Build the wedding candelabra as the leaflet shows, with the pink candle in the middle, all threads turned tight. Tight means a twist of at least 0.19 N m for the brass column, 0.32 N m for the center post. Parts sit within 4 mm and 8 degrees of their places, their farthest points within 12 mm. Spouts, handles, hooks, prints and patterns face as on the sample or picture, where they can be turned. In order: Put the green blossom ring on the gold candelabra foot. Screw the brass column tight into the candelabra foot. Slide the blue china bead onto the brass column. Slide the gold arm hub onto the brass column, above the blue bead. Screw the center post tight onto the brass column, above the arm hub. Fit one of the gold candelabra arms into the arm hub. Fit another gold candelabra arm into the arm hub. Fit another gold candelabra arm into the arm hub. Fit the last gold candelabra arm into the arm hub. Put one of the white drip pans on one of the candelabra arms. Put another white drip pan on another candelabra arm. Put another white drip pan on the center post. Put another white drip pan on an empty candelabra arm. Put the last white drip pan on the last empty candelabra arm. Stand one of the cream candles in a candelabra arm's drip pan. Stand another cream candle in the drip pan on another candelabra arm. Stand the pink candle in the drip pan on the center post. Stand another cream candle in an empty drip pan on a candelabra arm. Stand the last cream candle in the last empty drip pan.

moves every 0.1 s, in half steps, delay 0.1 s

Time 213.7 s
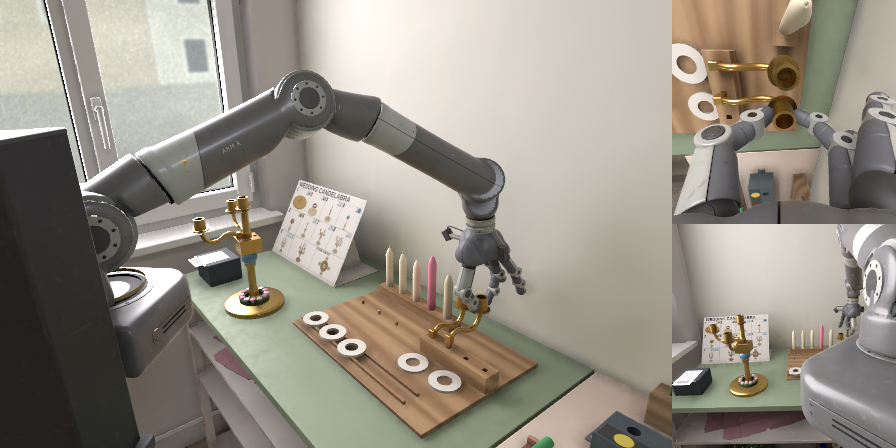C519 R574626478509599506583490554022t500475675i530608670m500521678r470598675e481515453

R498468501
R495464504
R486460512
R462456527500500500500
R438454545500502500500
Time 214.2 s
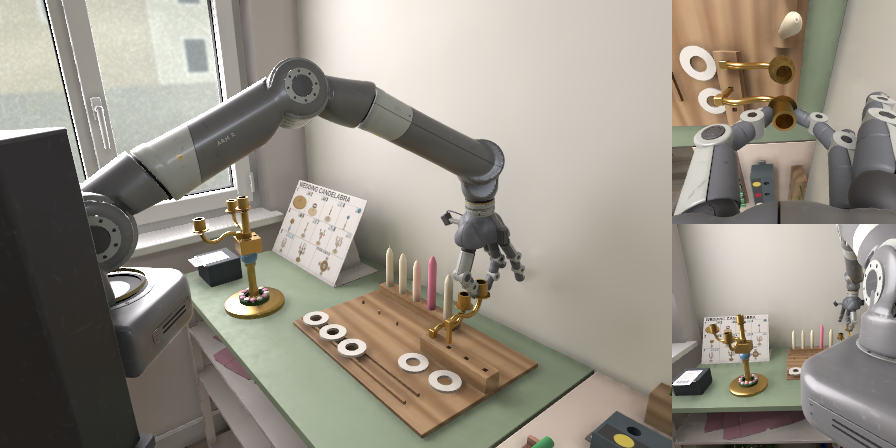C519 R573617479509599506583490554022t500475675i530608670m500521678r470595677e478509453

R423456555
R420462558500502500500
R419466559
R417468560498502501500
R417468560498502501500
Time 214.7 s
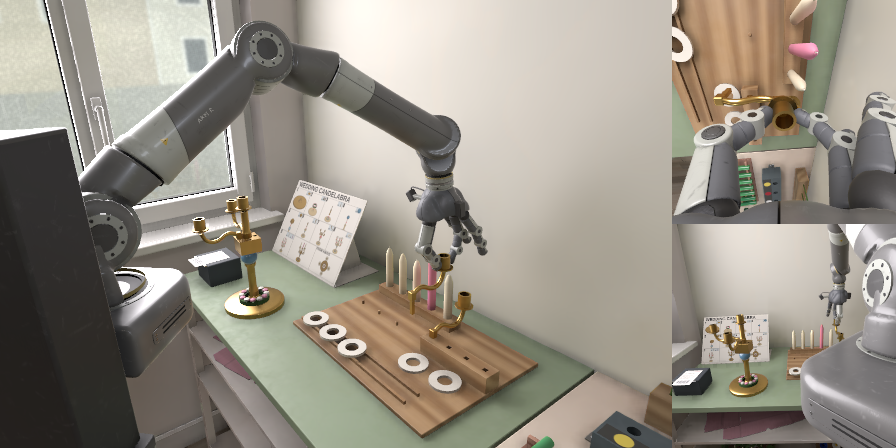C519 R553606493510599506584488553022t500475675i530608670m500521678r470594677e462494459

R419468562498502501500
R419466559498502501500
R419466559500502500500
R417468560500502500500
R417468560498502501500
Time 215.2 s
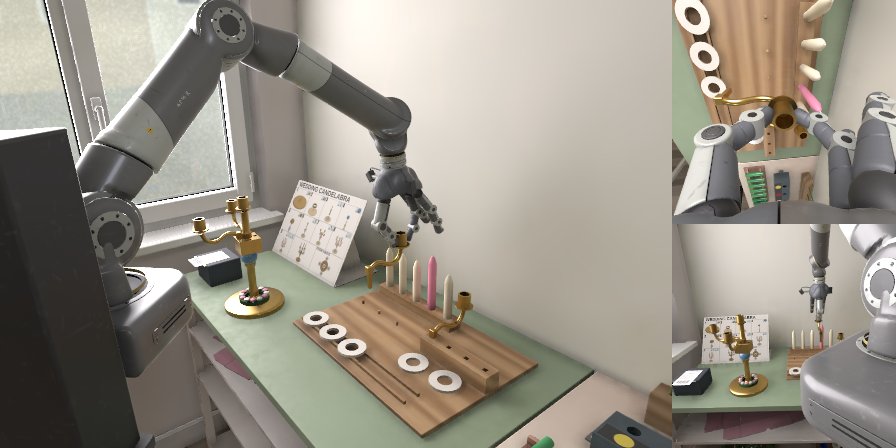C519 R530597510510599506585488551022t500475675i530608670m500521678r470594677e445484464

R417468560500502503500e445484516
R419468562501502502500
R417468560500502500500
R419468559498502501500
R420468561498502501500
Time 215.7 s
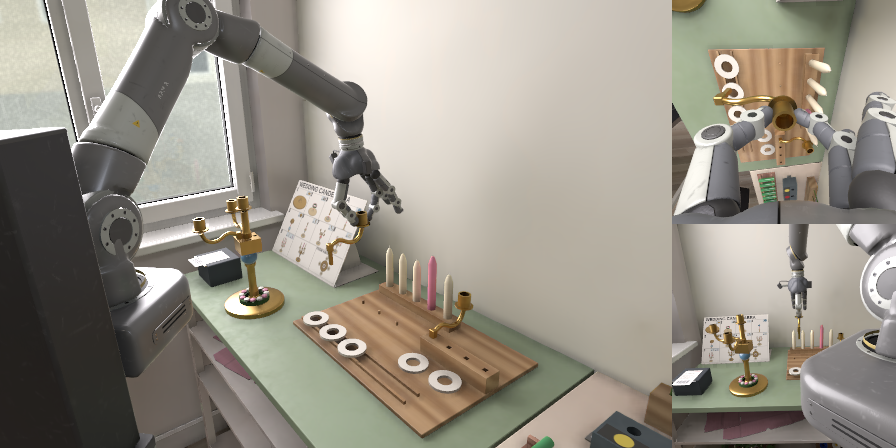C519 R507588527511599506586488549022t500475675i530608670m500521678r470594677e430479467

R419468562500502500500
R417468560500502500500
R417466560
R419468559498502501500
R419470559
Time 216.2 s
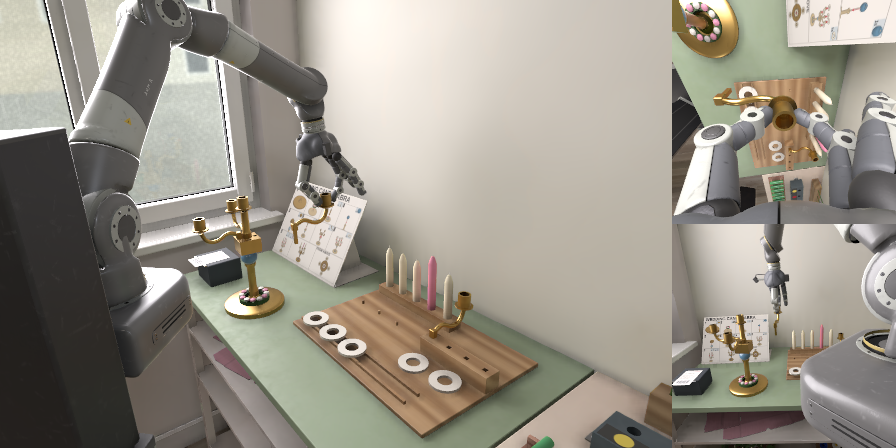C519 R485579543511599505587488547022t500475675i530608670m500521678r470594677e418477469

R417472560500502500500
R419478559
R434498546501502502500
R451516532
R467522510
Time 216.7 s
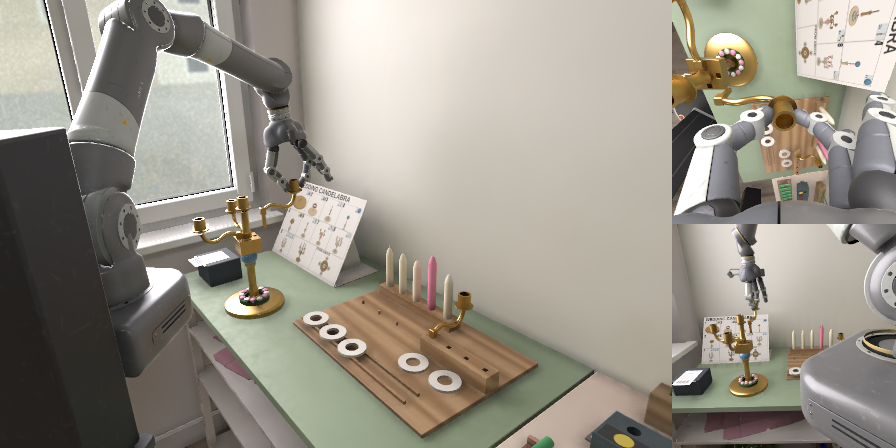C519 R463574559511599505588488545022t500475675i530608670m500521678r470594677e409479473

R478518495500500500500
R488510492
R496504495
hold
hold
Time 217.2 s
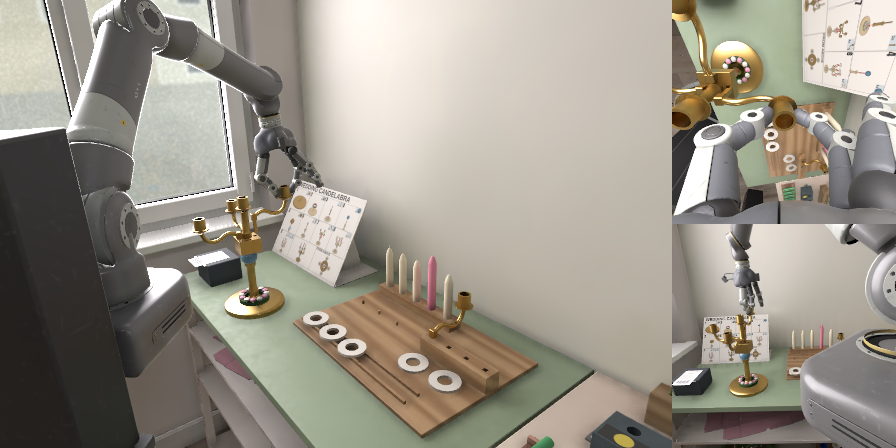C519 R457578560511599505588488545022t500475675i530608670m500521678r470594677e406479473

hold
R498504501500500503500
R498512501500500506500
R500514500
R500512500
R498510501
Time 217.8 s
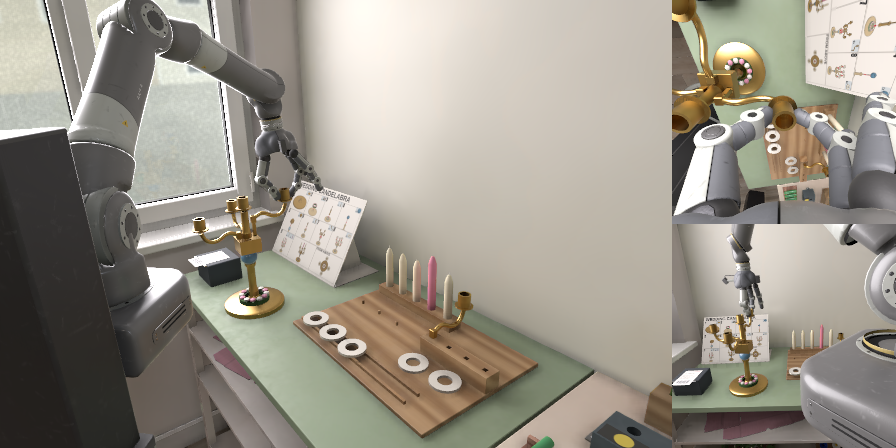C519 R457580560509600505589490545022t500475675i530608670m500521678r470594677e407480474

R500508500
R500504500
hold
hold
R500510500
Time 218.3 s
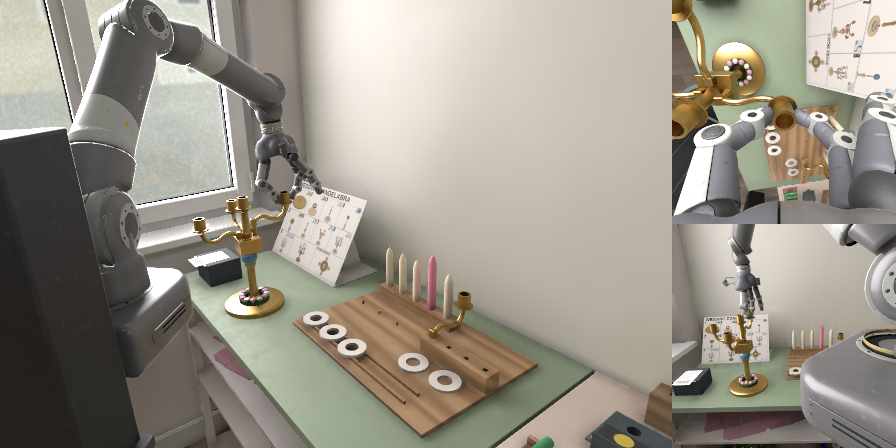C519 R457582560509600505589490545022t500475675i530608670m500521678r470594677e407481474

R502522499
R502526499
R500524500
R500520500
R500516500t500524490m500464483
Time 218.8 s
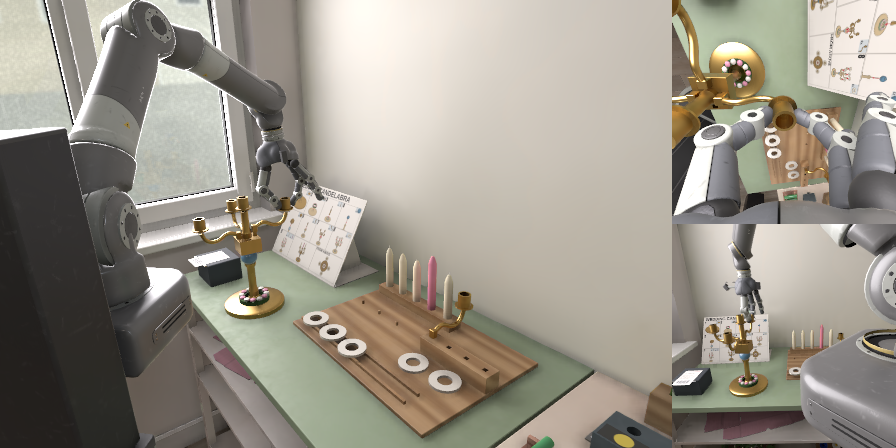C519 R457588560509600505589490545022t500475675i530608670m500521678r470594677e407482476

R500508500t500508497m500487496
Rt500499500m500501500
Rt500498500m500501500
Rt500497500m500502500
Rt500496500m500503500
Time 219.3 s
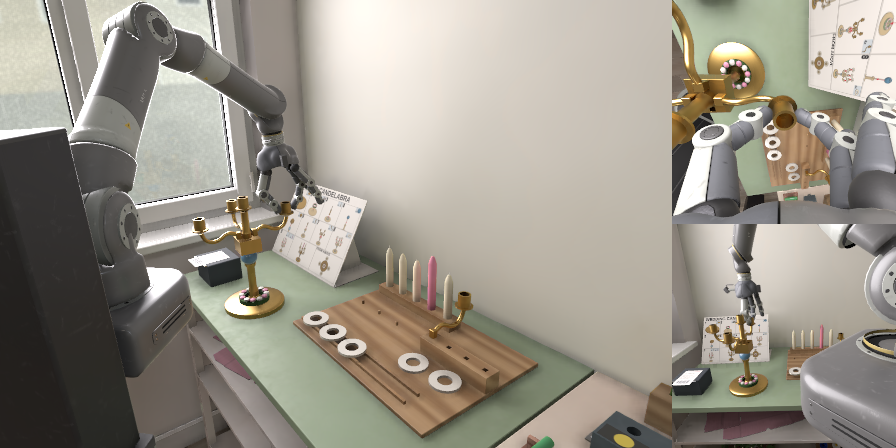C519 R457590560509600505589490545028t500473675i530608670m500524678r470594677e408483477

Rt500491500i500508494m500510499r500515492
Rt500493500i500511492m500510499r500519489
Ri500508494m500506500r500519489
Ri500505496r500516489
Ri500505496r500511491
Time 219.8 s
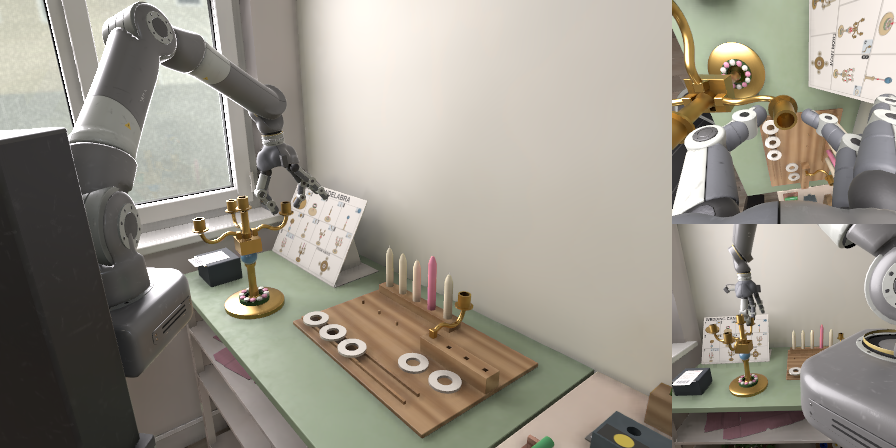C519 R457590560509600505589490545046t500465676i530615665m500534678r470615665e408483477

hold
Ri500505496r500505496
Ri500505495
Ri500505495
R500498500
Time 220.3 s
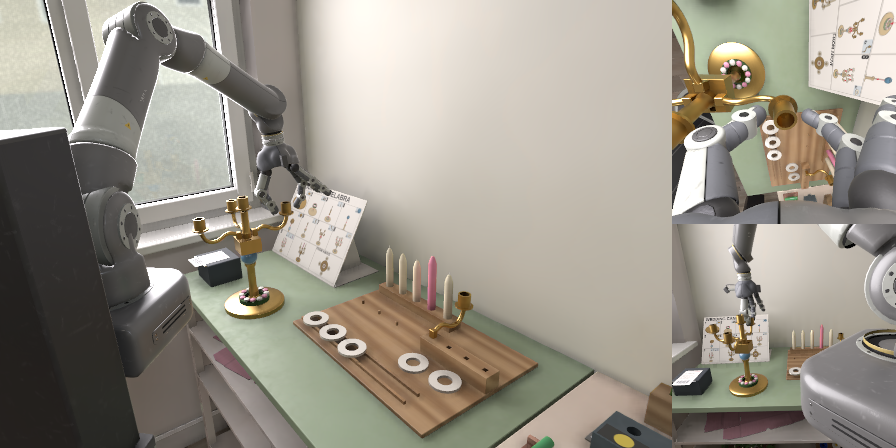C519 R457590560509600505589490545046t500464676i530620661m500534678r470624658e408483477

R500484500
R500468500
R500448500
R499436498
R500430500
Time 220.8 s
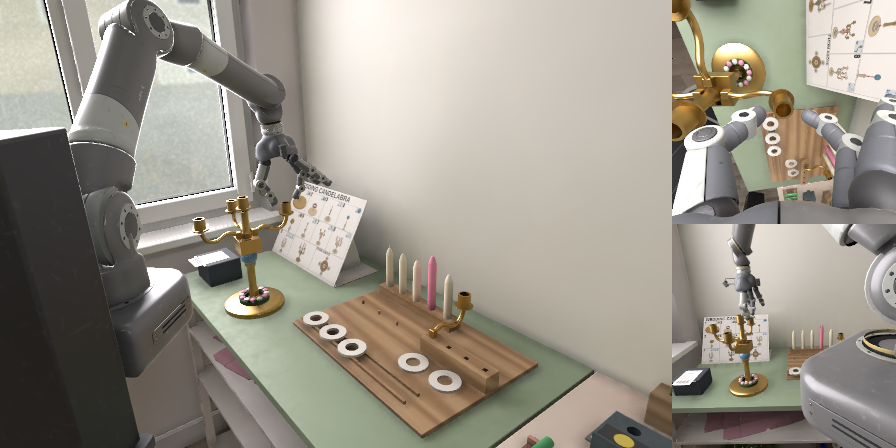C519 R457581560509600505589490545046t500464676i530620661m500534678r470625657e407481475

R500436500
R500452500
R500470500
R500486500
R500496500
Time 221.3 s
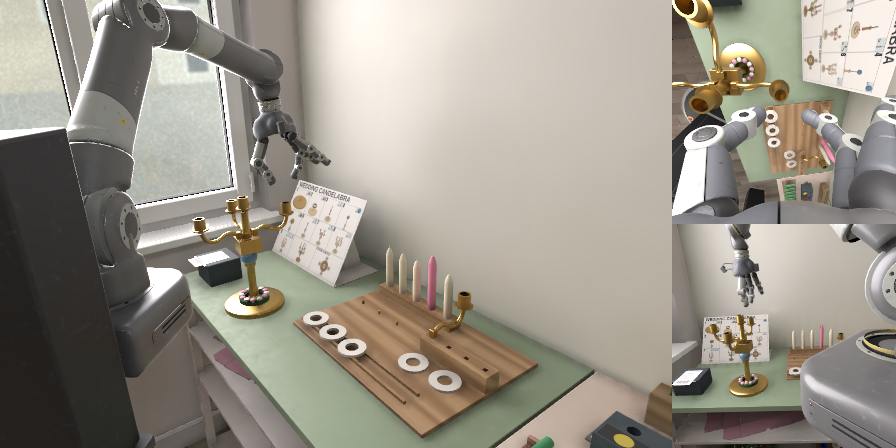C519 R457568560509599505589490545046t500464676i530620661m500534678r470625657e407477471

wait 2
Ri500503497
Rt500492503i500499501m500508502r500495504
Rt500473506i500489507m500525504r500484511
Rt500455503i500480512m500544502r500474517
Rt500452497i500480511m500544498r500473516
Rt500467495i500483508m500528496r500481510
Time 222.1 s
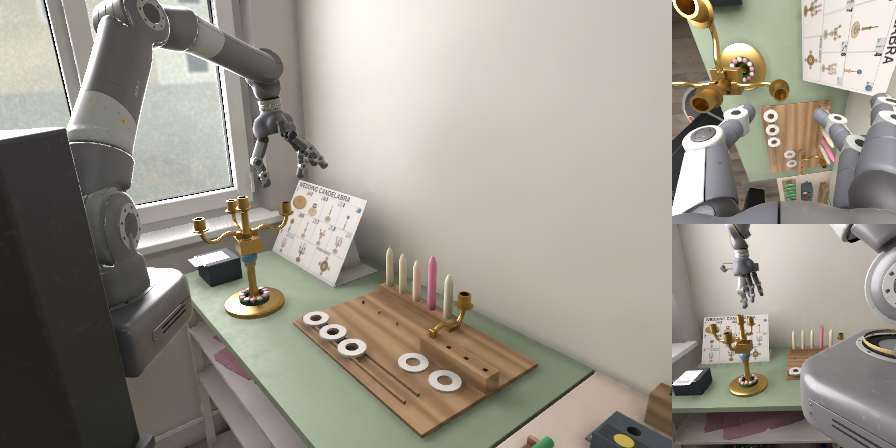C519 R457568560509600505589490545094t500441681i530608670m500559683r470610668e407477471

Ri500490505m500515496r500490505
Rt500492497m500507498
hold
R502500499t500502499i500495500m500496500r500495500
R508494485500494500500t500511499i500487500m500488500r500487500
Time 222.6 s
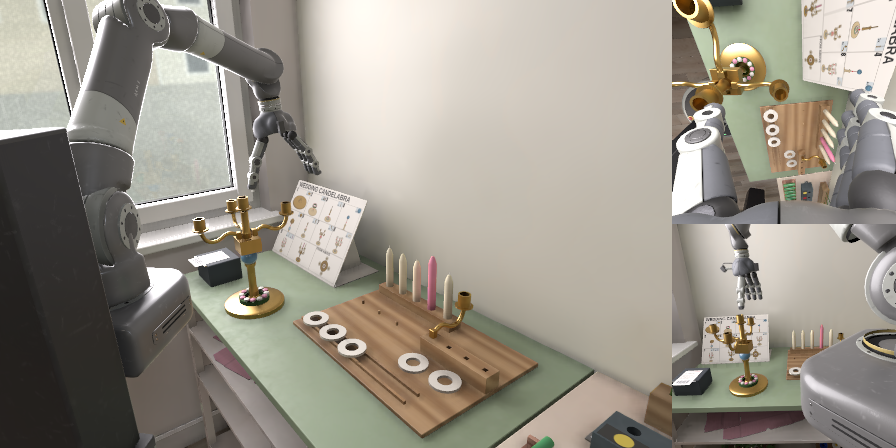C519 R457568560509600505589490545152t500409676i530591678m500590678r470591678e407477471

R518490469500488500500t500511500m500488500r500488500
R534502444500478503500t500510499i500489499m500489499r500489499
R547522426500468503500t500507500i500489500m500489500r500489500
R553534418500466503500t500507500i500488500m500488500r500488500
R552540416500466503500t500506500i500488500m500488500r500488500
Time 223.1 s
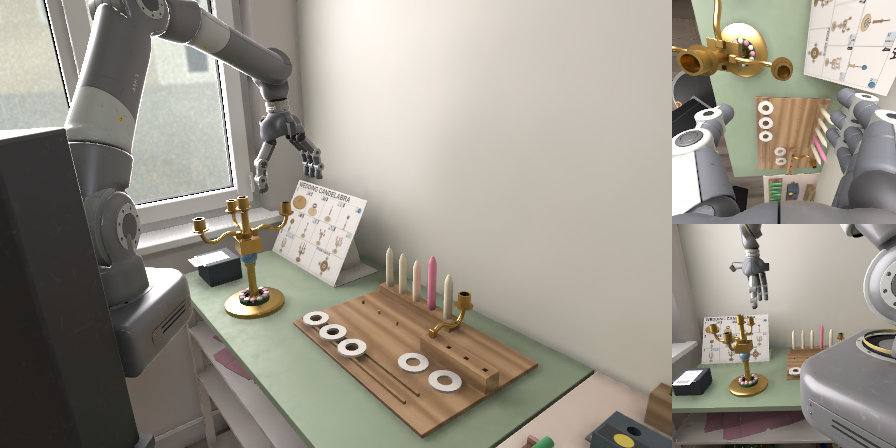C519 R464569549507600506580491559127t500422676i530573678m500572678r470573678e411472463

R549542416500466503500t500507500i500488500m500488500r500488500
R550542417500464503500t500508499i500488500m500488500r500488500
R552542416498464504500t500509499i500488500m500488500r500488500
R552542416498466504500t500510500i500488500m500488500r500488500
R554544419498466501500t500510500i500488500m500488500r500488500
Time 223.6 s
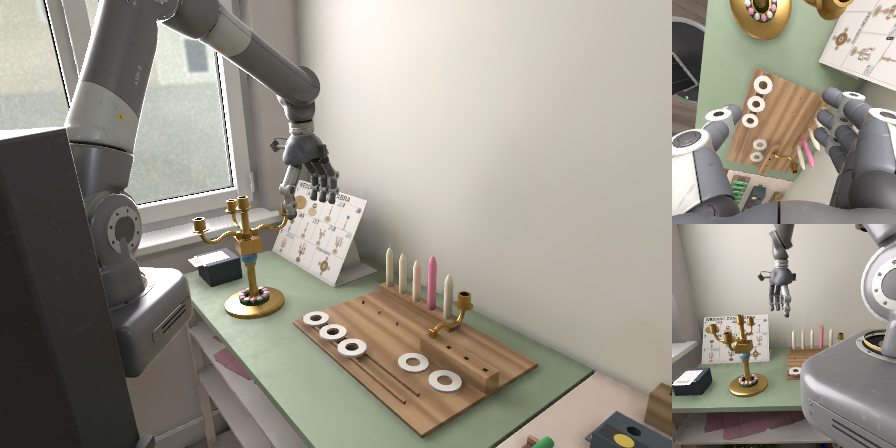C519 R478581526501600508556493583097t500433676i530554678m500553678r470554678e420467453

R558542424498464501500t500511500i500488500m500488500r500488500
R563542430497464503500t500511500i500488500m500488500r500488500
R570544434497464503500t500511500i500488500m500488500r500488500
R575546443497464503500t500512500i500488500m500488500r500488500
R582544451498464501500t500512500i500488500m500489500r500488500
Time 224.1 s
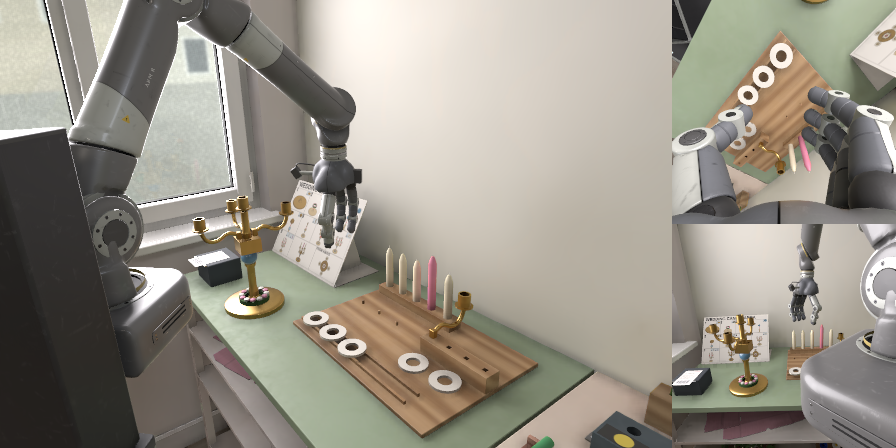C519 R495593505497600506525495597064t500448676i530536678m500535678r470536678e432469451

R587542460498464501500t500512500i500495500m500495500r500495500e566538515
R589542463498466501500t500512500i500495500m500496500r500496500e568546515
R590544467498466501500t500512500r500498500
R590542467498464501500t500513500
R593542467497466500500t500507498i500495499m500495499r500495499
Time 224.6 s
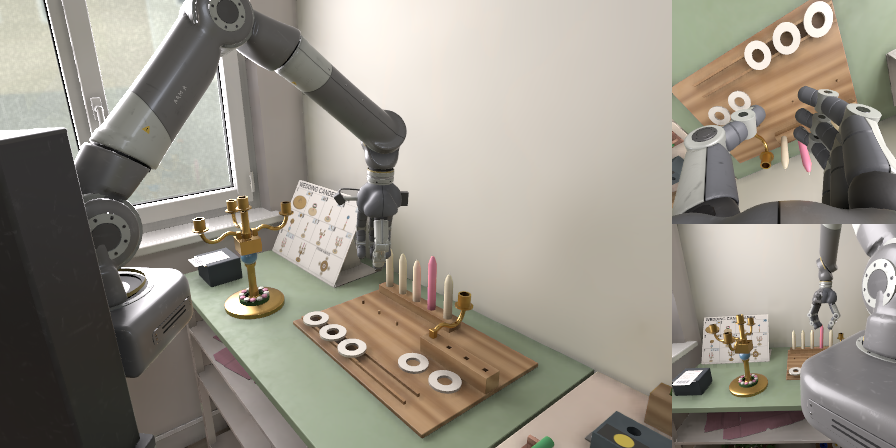C519 R518605494493600502491497600037t500465676i530525678m500525678r470525678e451481454

R592542469499466498500t500503500i500499500m500499500r500499500
R590544470499466498500t500506498i500497499m500497499r500497499
R589544468497466500500t500514496i500494498m500494498r500494498
R583548471497468500500t500501500i500502500m500502500r500502500
R570548477499474498500t500497502
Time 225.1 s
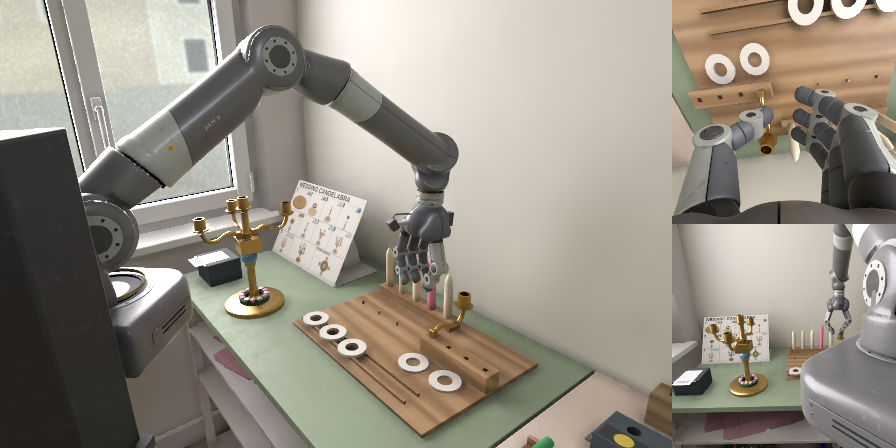C519 R544617485492600497459500591020t500477674i530520677m500520677r470521677e471499453

R547542484500482497500
R523530490502490499500
R507516499
hold
hold
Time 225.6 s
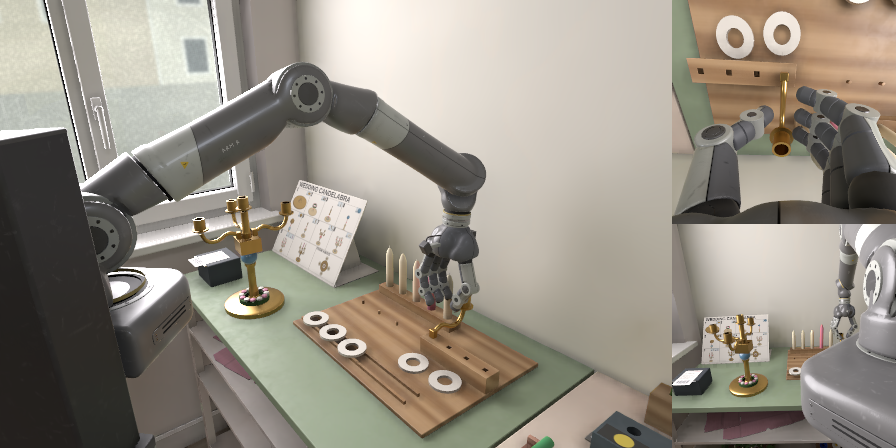C519 R555627481492600495445500584026t500474676i530524678m500524678r470524678e480511451

R499498498
hold
R500500500
R500512500
R500532500
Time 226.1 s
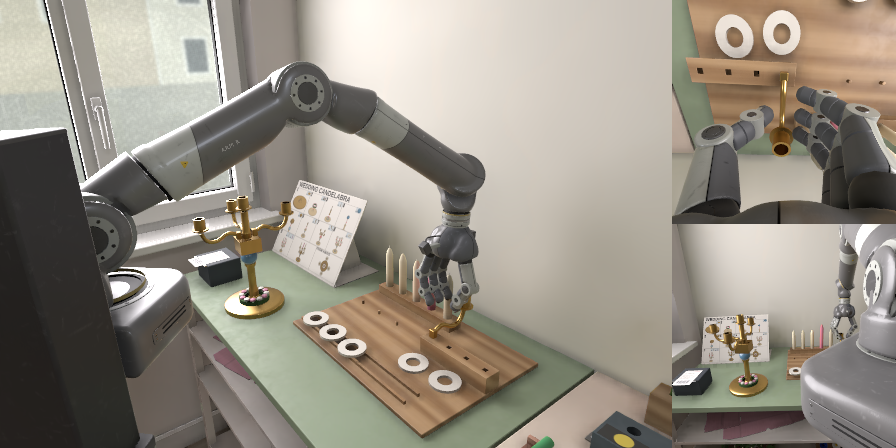C519 R555627481492600495445500584026t500474676i530524678m500524678r470524678e480511451

R502550499
R502560499
R500554500
R500538500
R500522500
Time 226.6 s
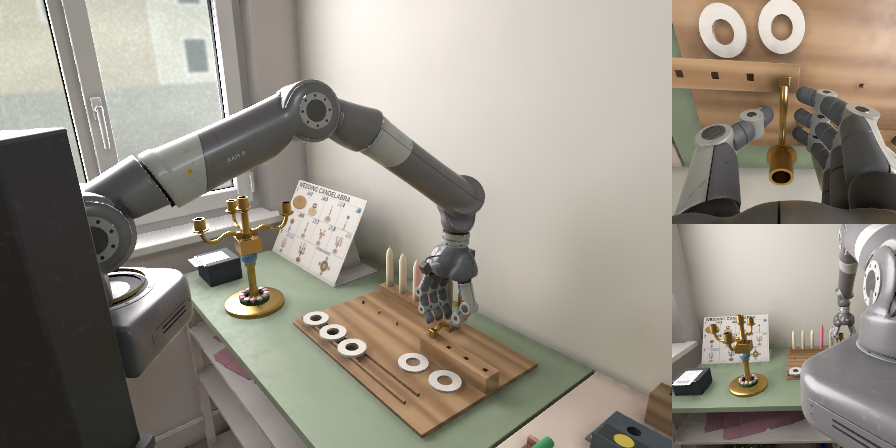C519 R555640481492600495445500584026t500474676i530524678m500524678r470524678e483518452

hold
hold
hold
Rt500505500i500496501m500496501r500496501
hold
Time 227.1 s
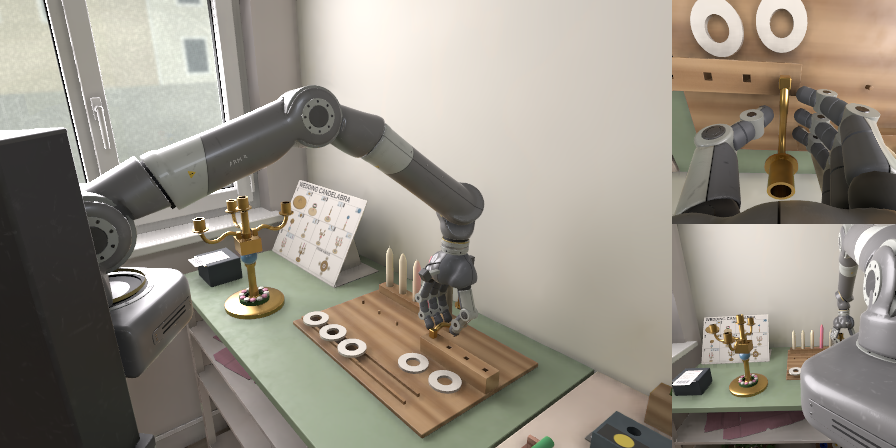C519 R555642481492600495445500584026t500474676i530524678m500524678r470524678e484520453

Rt500506500i500495500m500495500r500495500
Rt500506500i500494500m500494500r500494500
Rt500505500i500494500m500494500r500494500
Rt500505500i500494500m500494500r500494500
Rt500506500i500494500m500494500r500494500
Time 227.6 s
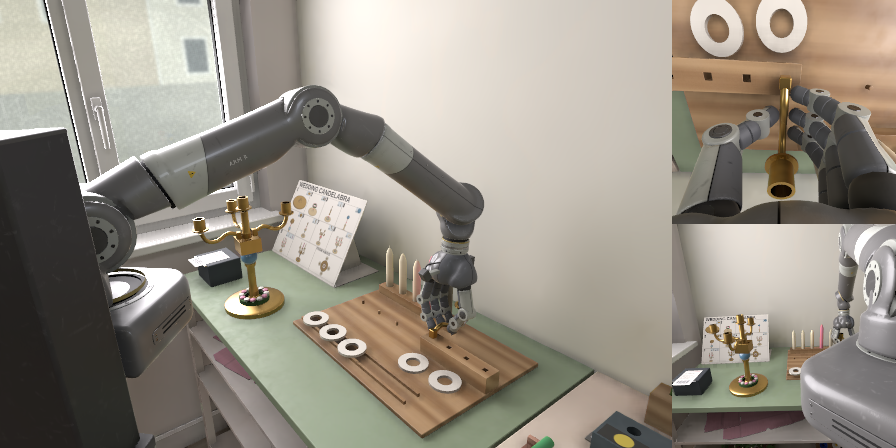C519 R555642481492600495445500584010t500482676i530516679m500516679r470516678e484520453

Rt500500499i500499500m500494500r500494500
Rt500512495i500494497m500494497r500494497
Rt500524488i500488494m500489494r500489494
Rt500533482i500483492m500485492r500485492
Rt500531483m500484493
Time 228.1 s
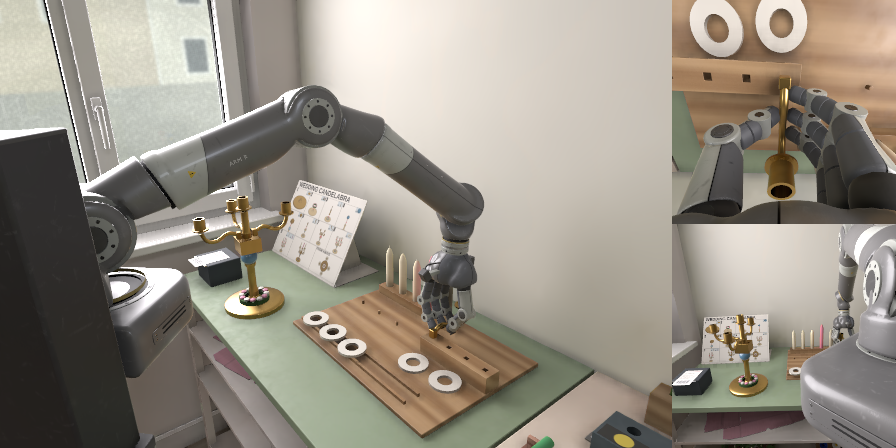C519 R555643481492600495445500584005t500484676i530513678m500513678r470513678e484520453

Rr500484493
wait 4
R502498499
hold
hold
hold
R500486500
R500472500
